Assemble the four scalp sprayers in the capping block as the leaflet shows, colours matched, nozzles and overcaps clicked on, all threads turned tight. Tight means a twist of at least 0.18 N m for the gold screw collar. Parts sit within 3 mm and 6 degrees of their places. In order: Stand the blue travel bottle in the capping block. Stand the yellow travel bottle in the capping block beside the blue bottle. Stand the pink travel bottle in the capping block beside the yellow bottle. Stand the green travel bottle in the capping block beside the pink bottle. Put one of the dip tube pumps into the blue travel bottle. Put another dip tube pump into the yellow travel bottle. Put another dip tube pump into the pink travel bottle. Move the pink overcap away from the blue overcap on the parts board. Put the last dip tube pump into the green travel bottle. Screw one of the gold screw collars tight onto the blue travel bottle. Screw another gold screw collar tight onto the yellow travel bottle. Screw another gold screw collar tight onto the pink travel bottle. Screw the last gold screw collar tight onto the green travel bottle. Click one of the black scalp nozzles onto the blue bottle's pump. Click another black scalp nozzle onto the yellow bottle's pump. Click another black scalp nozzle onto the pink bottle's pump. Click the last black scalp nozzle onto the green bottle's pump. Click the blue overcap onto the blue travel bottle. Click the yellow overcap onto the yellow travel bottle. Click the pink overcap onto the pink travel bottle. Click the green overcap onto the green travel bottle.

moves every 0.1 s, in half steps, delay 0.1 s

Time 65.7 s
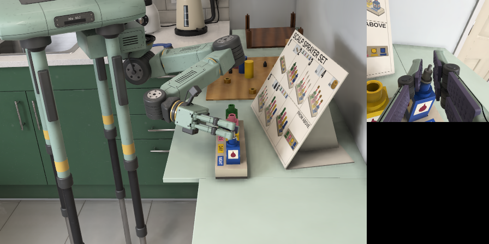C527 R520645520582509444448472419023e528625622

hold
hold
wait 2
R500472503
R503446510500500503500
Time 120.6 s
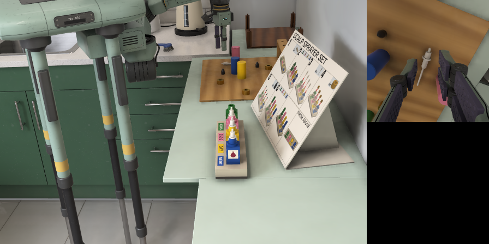C527 R529650726500600500473500596030e444614744

R500520500
R500542500
R502558501
R500560500e494524508
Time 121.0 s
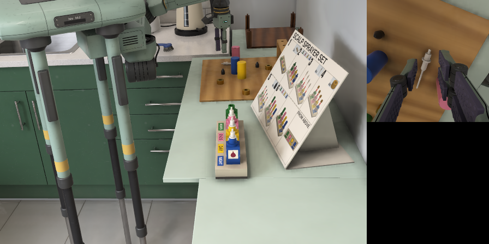C527 R529656726500600500473500596030e443618745

R500554500
R500544500
R500534500
R500524500
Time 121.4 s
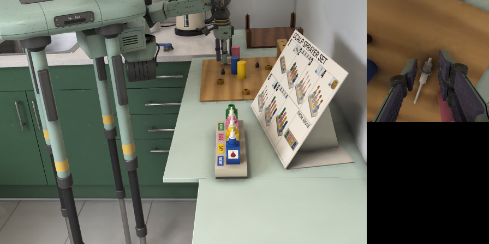C527 R529666726500600500473500596030e443621746

R500512500
hold
hold
R500500500500500500470
hold
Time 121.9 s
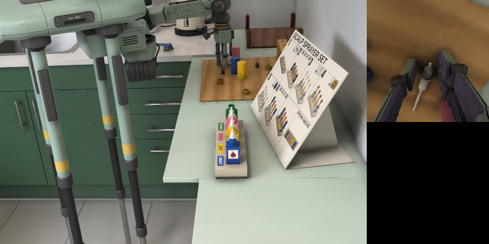C527 R529669726500600500473500596030e442623747

hold
hold
hold
hold
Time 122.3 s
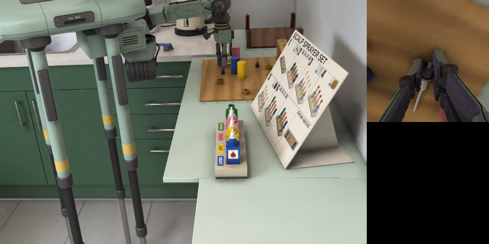C527 R529669726500600500473500596013e442623747

hold
hold
hold
hold
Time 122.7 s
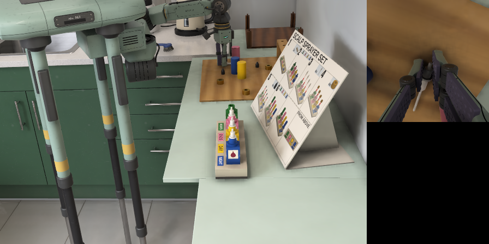C527 R529669726500600500473500596012e442623747

R498474499
R500446497500498500500e503472492
R500424484494494501500e507458488
R500420467490490503500
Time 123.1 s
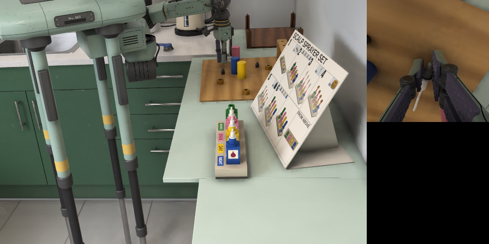C527 R529662726500600500472500596012e443618745

R499428443485484503500
R498444422479480504500
R498462409475476506500e513480493
R499474405474474507500e513482493
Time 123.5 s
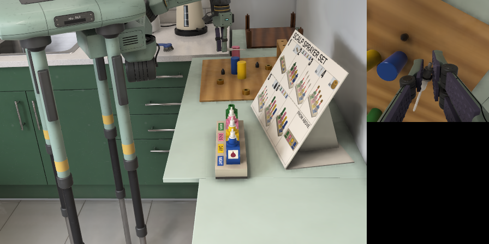C527 R529648713499599488460511591012e446612743

R499480402474474507500e512486494
R499480402473474509500e514496498
R497480403471474510500e527520508
R497480401471474510500e533530510
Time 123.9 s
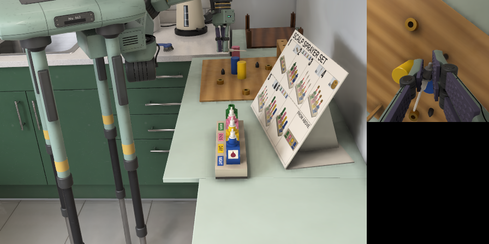C527 R528644695497596472445522581012e449610742

R499482402473474512500e538538513
R499482402473474514500e537530509
R499480402472476516500e541530507
R497480401472476516500e542532505
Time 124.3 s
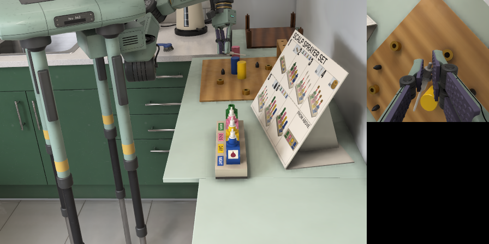C527 R528639672496588452427530562012e458617744

R497480403474478517500e539524503
R499480402472478519500e546530500
R499480402472478519500e547530499
R499480402472478519500e555542498
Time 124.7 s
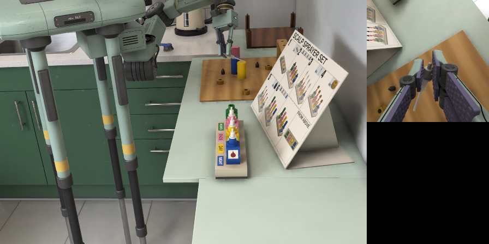C527 R527635655494579438417530546012e465620744

R497478403474480520500e563548494
R497480403473482522500e563548491
R499480405474482523500e562540486
R499480402473482524500e559534483
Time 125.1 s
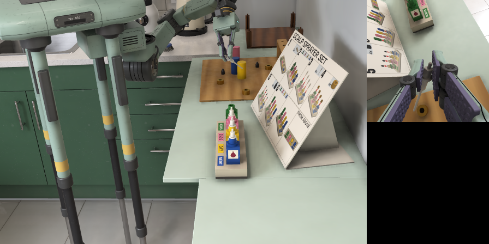C527 R527630632493563423406523527012e480630742

R499478402473484524500e555520479
R499478402473486524500e546506480
R497478403475486526500e543496478
R496480405475486526500e543494475
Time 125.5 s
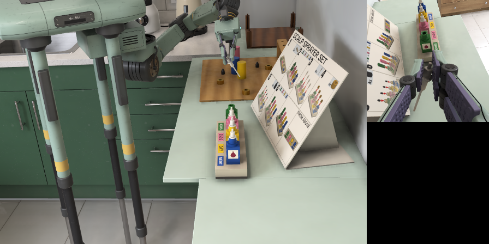C527 R527626612492548412401509513012e491631737

R497480403475488526500e546490470
R499480402473490527500e550490466
R499480405473490527500
R498478406473492527500
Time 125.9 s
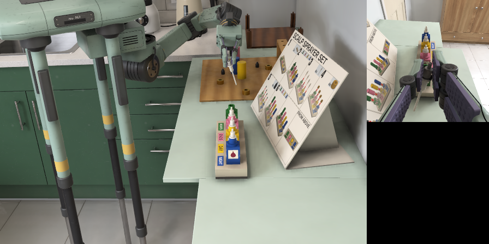C527 R526621592491530405401491506012e501628730

R498482406475494529500
R500492410476494527500
R500514439482494519500
R498530470490498510500
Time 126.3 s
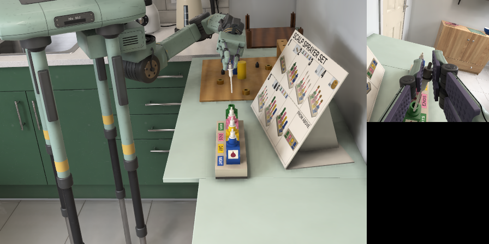C527 R526619573491512401404473505012e512628720

R499526492
R500512497
hold
hold
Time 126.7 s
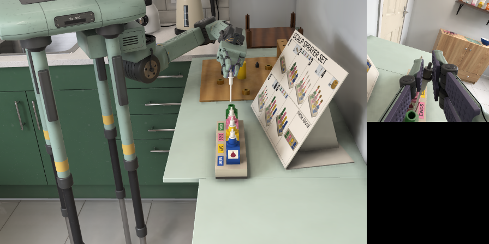C527 R526623571492509401405471505012e514631720

R500516500498500499500
R499532502498500496500
R499546502
R500552500
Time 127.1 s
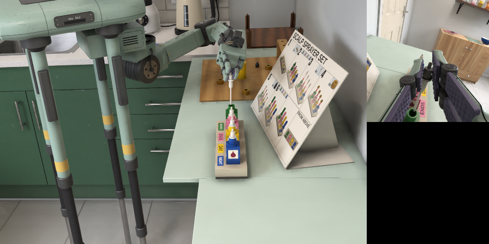C527 R525627571492508401404472506012e514636720

R500558500
R500558500
R502554501
R500546500
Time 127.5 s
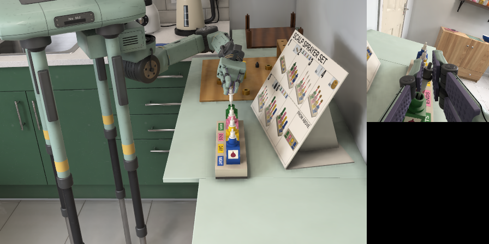C527 R526639571492508401404472506012e514644721

R500536500
R500522500
R500510500
hold
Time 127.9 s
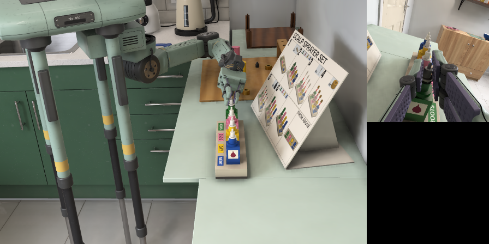C527 R526645571492508401404472506012e514647721

hold
R500502500500500500518
hold
hold
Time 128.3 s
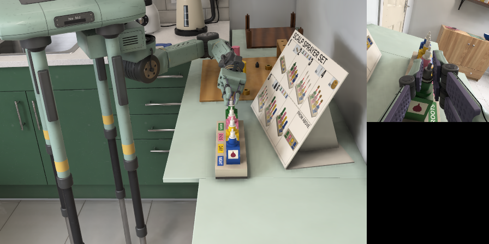C527 R526645571492508401404472506019e514648721

hold
hold
hold
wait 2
R503478510505500497500
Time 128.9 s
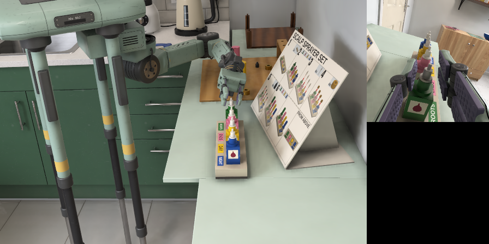C527 R526645571492508401404472506030e514647721

R505462522513500493500
R513470554530502485500
R521490583546506478514e443400537
R529502602555508472500e436400533
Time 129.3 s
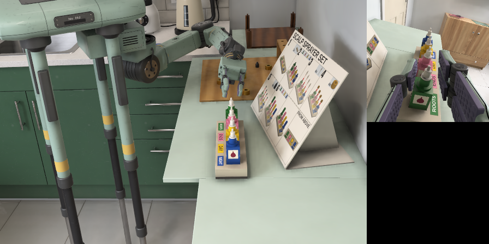C527 R528640582492529405402482502032e506631727

R526508602558512472500e444406517
R528508606561514472500e455422505
R530506608561516474500e475444496
R528508606561518477500e496468489
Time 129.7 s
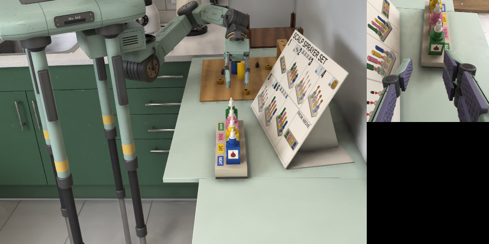C527 R533641601494562422400498506044e498618729

R528508609563522478500e506472482
R530508608562522480500e516482480
R530506608562524483500e523488477
R530508610562524486500e523486475
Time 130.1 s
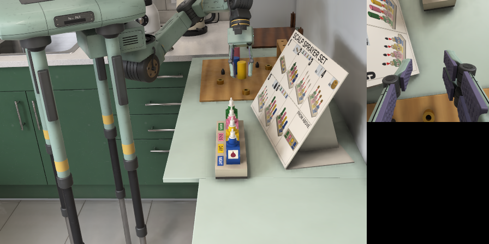C527 R539642623496589456403507522044e498612727

R529514605563524488500
R523534584552520493500
R517554565539516495500
R510560539522510497500
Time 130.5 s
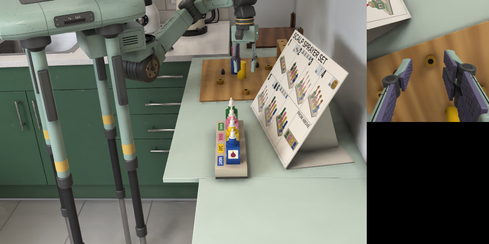C527 R544649644499600496408501540044e500609723

R503550515
R499530502
R500512500
hold
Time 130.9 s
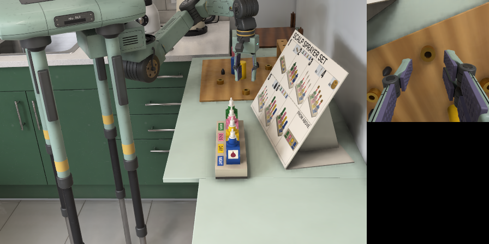C527 R545656646500600500409500542044e501611724

hold
R498522499
R498544499
R500552500
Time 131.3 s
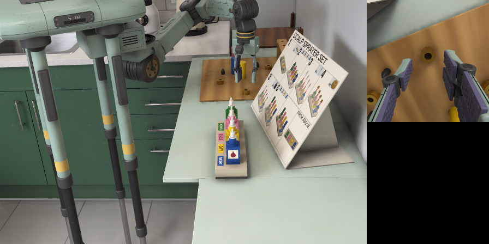C527 R545660646500600500409500542044e501613724

R500546500e502512504
R500538500
R500528500
R500514500
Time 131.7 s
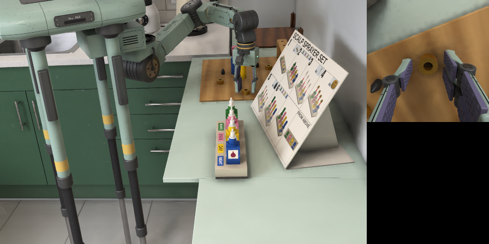C527 R545669646500600500409500542044e502615725

R500504500
hold
R500500500500500500460
R500500500500500500460
R500500500500500500460
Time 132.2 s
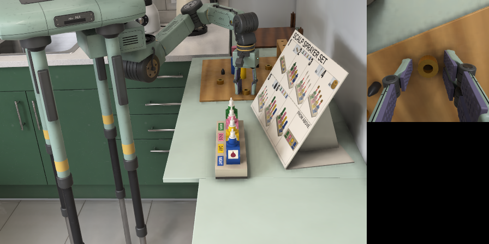C527 R545669646500600500409500542042e502616726

R500500500500500500460
hold
hold
hold
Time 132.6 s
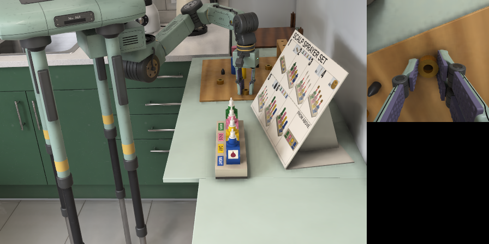C527 R545669646500600500409500542026e502616726

hold
hold
hold
R500472500
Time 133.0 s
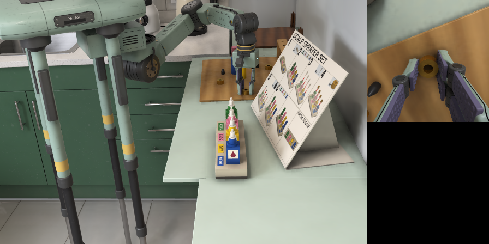C527 R545669646500600500409500542026e502616726

R500444500
R499422494
R497414488
R497412475
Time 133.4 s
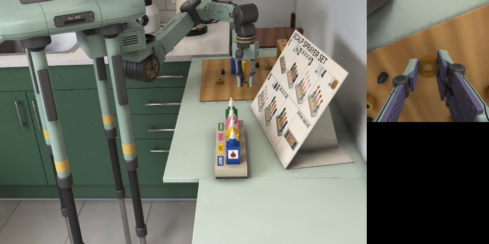C527 R545657645500600499409500542025e501610723

R493414461e509450459
R489424440e529464447
R486440425e546482439
R485462409
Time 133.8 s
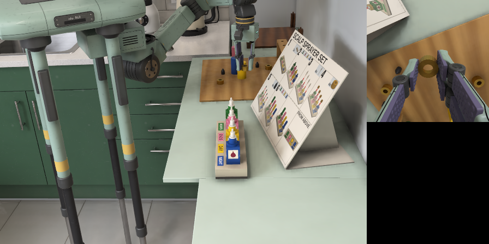C527 R543641638500600500409500542025e504603716

R483476400
R480486393e554494415
R479492391e554502413
R480496393
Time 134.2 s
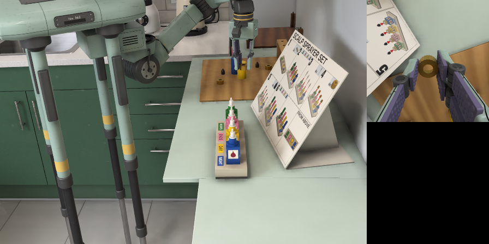C527 R539635618500600500409500542025e514600700

R480494393
R479494394e532496405
R482496391e535510398
R482498394e524506399
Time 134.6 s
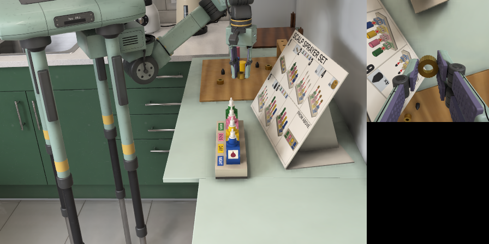C527 R535634592500600500409499542025e524599675

R479496391
R480494393
R480494393
R482496394
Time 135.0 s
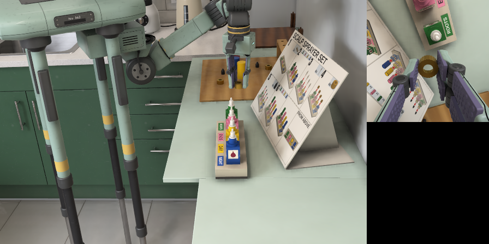C527 R531633570499600500409499542025e525598653

R482496394498500499500
R482496391e473500392
R480496390
R482494391
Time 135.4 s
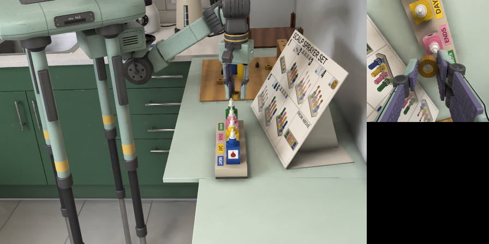C527 R527632547499600501409499542025e519599629

R482496391
R484502395
R485508404
R488524434
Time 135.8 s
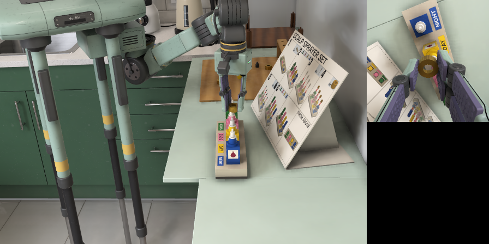C527 R522631525499600501409499542025e507603605

R495536468
R503528492
hold
hold
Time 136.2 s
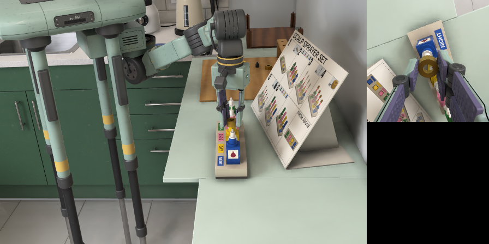C527 R521637519500600500409500542025e506606602

R500500500
R503502500
R501512498e502498504
R501524498
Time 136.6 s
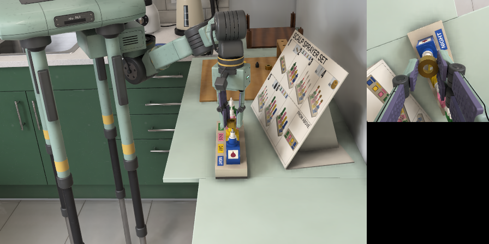C527 R521637519500600500409500542025e506606602

R500532500
R500536500
R500528500
R500520500500508500500
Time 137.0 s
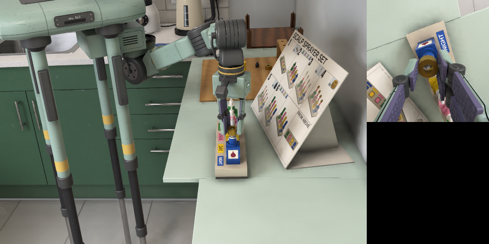C527 R521644518500600500409500542025e509608604

R500510500500544500500
R500504500500586500500e503506500
R500502500500608500500
R500502500500614500500
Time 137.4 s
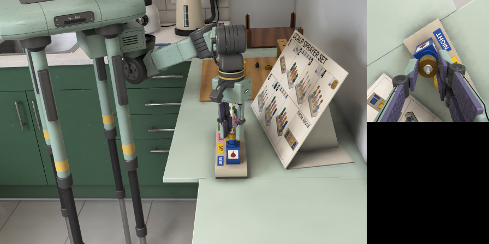C527 R521645518500600500433500574025e510610605

R500502500500612500500e502506497
R500502500500614500500
R500502500500614500500
R501502498500612500500e500508500
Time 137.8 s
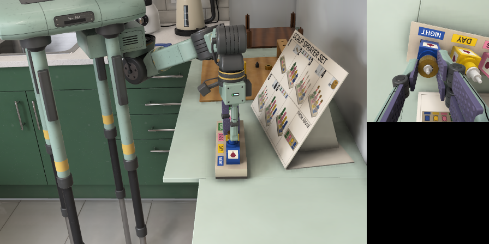C527 R521645518499600500509500600025e511612604

R501502498500612500500
R501502498498614499500
R500502500498610499500e504504501
R502502501498614499500
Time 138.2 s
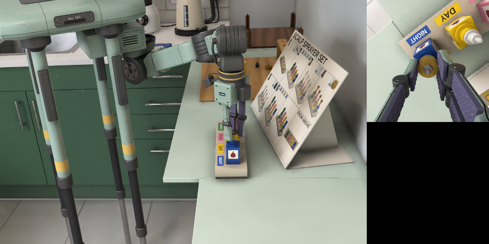C527 R521645518499600500578500563025e511613603

R502502501500612500500
R503502500500612500500e501504498
R501502498500614500500
R501502498498614499500
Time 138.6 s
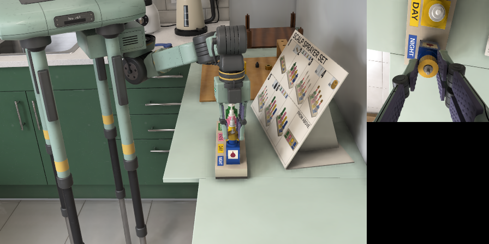C527 R521646518499600500599501487025e511614603

R500502500498614499500e503504500
R500502500498612499500
R501502498498612499500
R501502498500612500500e499502502
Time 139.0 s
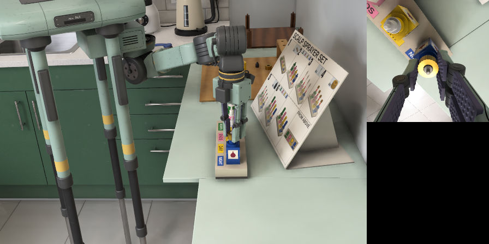C527 R521646519500600500559500419025e512616603

R501502498500614500500
R500502500498614499500
R500502500498614499500e506506502
R500502500500614500500
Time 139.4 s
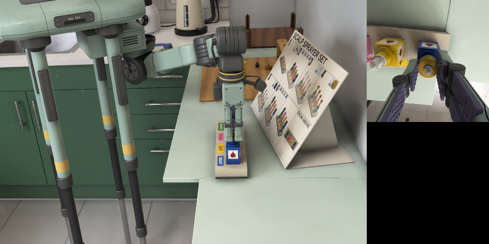C527 R521646519500600500482500402025e512616603

R501502498500614500500e500502500
R501502498500606500500
R500502500500568500500
R500502500500526500500
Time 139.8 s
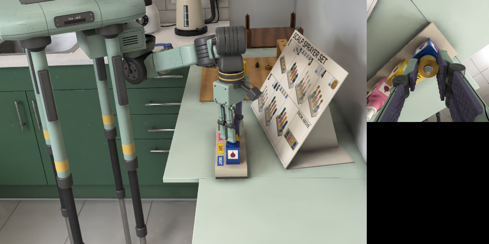C527 R521646518500600500419500442025e512617602

hold
hold
R501502498500500500511
hold
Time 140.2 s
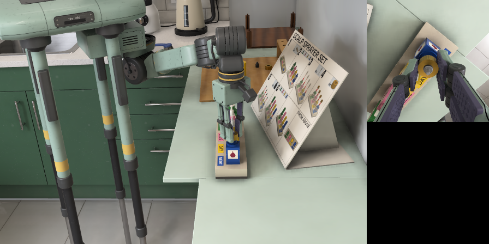C527 R521646518500600500416500446025e512617602

hold
hold
hold
hold
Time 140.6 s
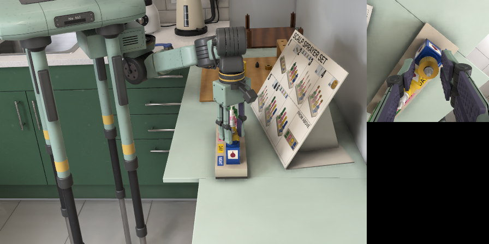C527 R521646518500600500416500446037e512617602

R500500500500492500500
R499500502500450500500
R499500502500404500500e500494503
R500500500500380500500
